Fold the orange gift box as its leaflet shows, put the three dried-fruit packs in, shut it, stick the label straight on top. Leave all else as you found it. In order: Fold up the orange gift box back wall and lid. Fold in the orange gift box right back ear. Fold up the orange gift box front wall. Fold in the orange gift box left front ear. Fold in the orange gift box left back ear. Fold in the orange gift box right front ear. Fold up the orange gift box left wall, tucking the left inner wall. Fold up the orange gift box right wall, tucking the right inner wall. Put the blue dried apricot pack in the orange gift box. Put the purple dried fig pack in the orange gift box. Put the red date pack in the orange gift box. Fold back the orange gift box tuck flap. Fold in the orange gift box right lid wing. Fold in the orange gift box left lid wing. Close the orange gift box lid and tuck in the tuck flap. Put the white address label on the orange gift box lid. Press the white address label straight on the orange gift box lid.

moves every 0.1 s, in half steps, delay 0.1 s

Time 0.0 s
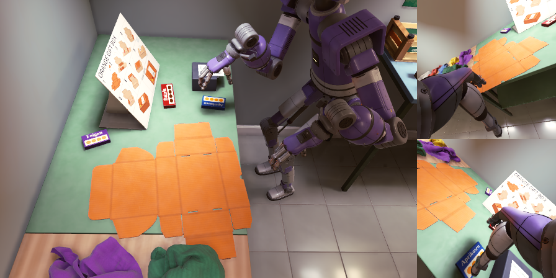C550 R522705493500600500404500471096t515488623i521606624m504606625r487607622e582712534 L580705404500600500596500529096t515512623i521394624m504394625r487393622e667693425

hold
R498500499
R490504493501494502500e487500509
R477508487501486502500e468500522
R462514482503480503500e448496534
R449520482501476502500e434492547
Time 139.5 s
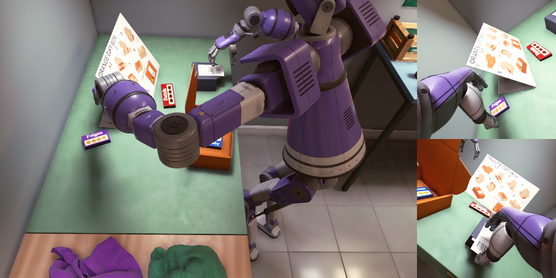C550 R530707531498600490401496483069t515505625i521589626m504588625r487589622e627676541 L431690435485599498543505410076t515499624i521408625m504407625r488407622e493631357

hold
hold
hold
hold
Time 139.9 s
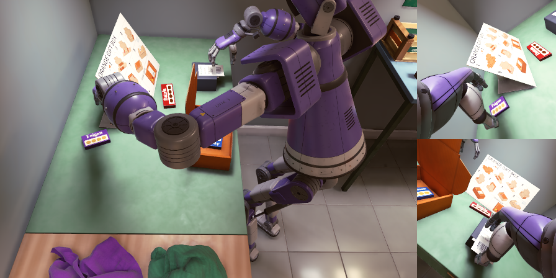C550 R530707531498600490401496483069t515505625i521589626m504588625r487589622e627676541 L431690435485599498543505410076t515499624i521408625m504407625r488407622e493631357

R457500491 L469528513
R413500482 L436556526
R390502477 L419572532500498500500
R390500477 L420570530
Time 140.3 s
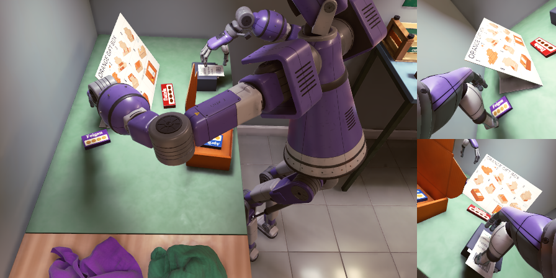C550 R518707529498599490401496483069t515504625i521589626m504588625r487589622e617678540 L422697438486599498543505410076t515499624i521408625m504407625r488407622e489635362

R395500474 L433574528
R399500475 L445578523
R403506475 L464588514
R410512473 L484590505
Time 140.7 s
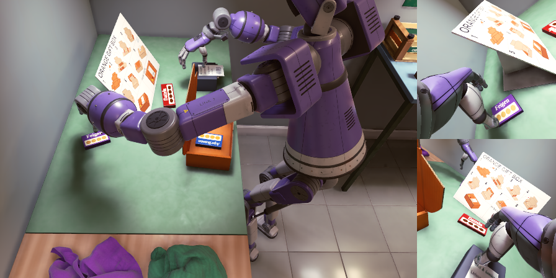C550 R496707524498599490401497483069t515504625i521589626m504588625r487589622e595677535 L409713444486599499544505410076t515499624i521408625m504407625r488407622e483648377

R419522469 L496564501499498502500
R433532467
R446540465
R453548461
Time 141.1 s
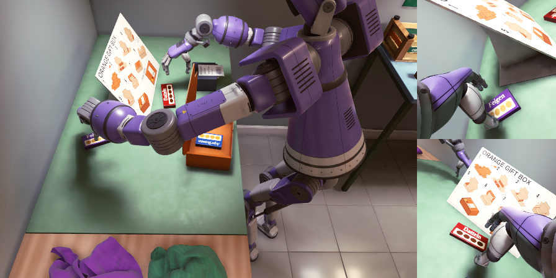C550 R480712518498599490401497483069t515504625i521589626m504588625r487589622e579675528 L408723444485599498545505411076t515499624i521408625m504407625r488407622e482654383

R458554458502498501500
R464552462
R478534475
hold
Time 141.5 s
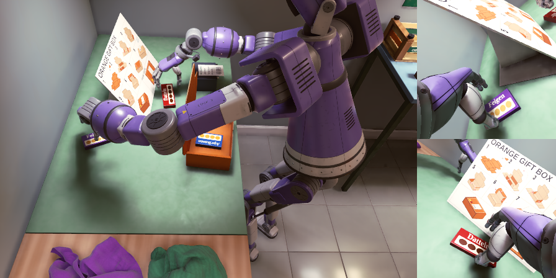C550 R471723509499600491402497482069t515504625i521589626m504588625r487589622e569676518 L408723444485599498545505411076t515499624i521408625m504407625r488407622e482654383

hold
R500500500
hold
hold
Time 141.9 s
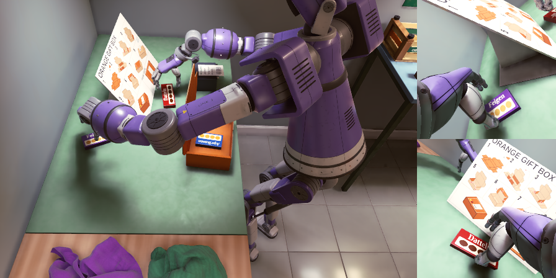C550 R471723509498600491402497482069t515504625i521589626m504588625r487589622e570676518 L408723444485599498545505411076t515499624i521408625m504407625r488407622e482654383

hold
L501500498
hold
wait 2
R500518500 L500518500501500498500
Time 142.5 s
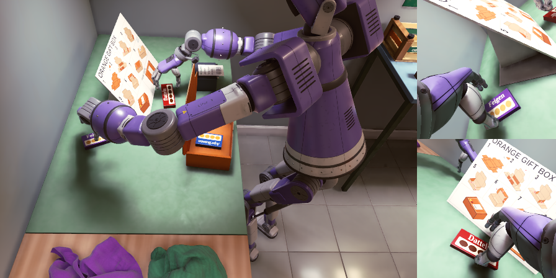C550 R471723509498600491402496482069t515504625i521589626m504588625r487589622e569676517 L408723444485599498545505411076t515499624i521408625m504407625r488407622e482654383

R500536500 L500536500499500496500
R500546500501500498500 L499546502
R500544500 L498542501499500496500
R500544500501500498500e492498493 L498544499499500496500
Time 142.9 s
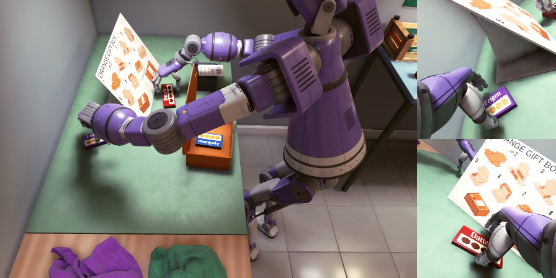C550 R471730509499600491402497482069t515504625i521589626m504588625r487589622e569677515 L408730444487599498545504411076t515499624i521408625m504407625r488407622e482659388

R501540498e492492498 L500540500499502498500
R500524500 L500526500499500498500
hold
hold
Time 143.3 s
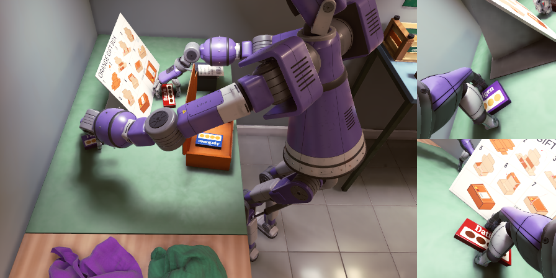C550 R471737509499600491402498482069t515504625i521589626m504588625r487589622e567676514 L408737444490599497544502410076t515499624i521408625m504407625r488407622e483662392

hold
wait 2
Rt500504500i500496500m500495500r500496500 Lt500494500i500507500m500505500r500505500
hold
Rm500495500r500496500 Lt500494500i500506500m500505500r500505500
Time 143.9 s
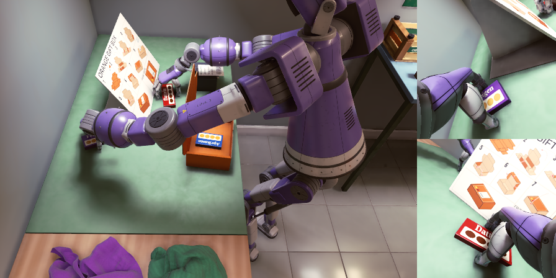C550 R471737509499600491402498482068t515505625i521588626m504587625r487588622e567676514 L408737444490599497545502411074t515498624i521409625m504408625r488408622e483662393

Rt500503500i500496500m500495500r500495500 Lt500495500i500506500m500505500r500505500
Rt500503500i500496500m500495500 Lt500495500i500506500m500505500r500505500
Rt500503500i500496500m500495500r500495500 Lt500495500m500505500r500505500
Rt500504500i500495500m500495500r500495500 Lt500495500i500505500m500505500r500505500
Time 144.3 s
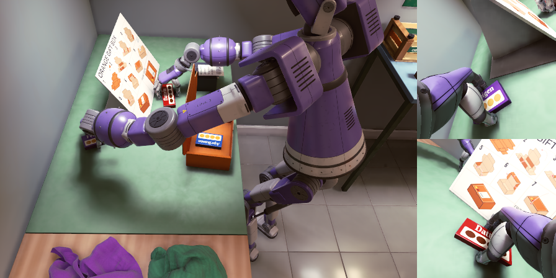C550 R471737509499600491402498482057t515509625i521583626m504580625r487582622e568676514 L408737444490599497545502411059t515491624i521418625m504415625r488415622e483662393

Ri500495500m500495500r500495500 Lt500501500i500500501m500505500r500505500
Rt500504500i500495500m500495500r500495500 Lt500501500i500499500m500501500r500505500
Rt500499500i500494500m501500500r500494500 Lt500494500i500503500r500505500
Ri500494500m500501500r500494500 Lt501486499i500506499m500501500r500501500
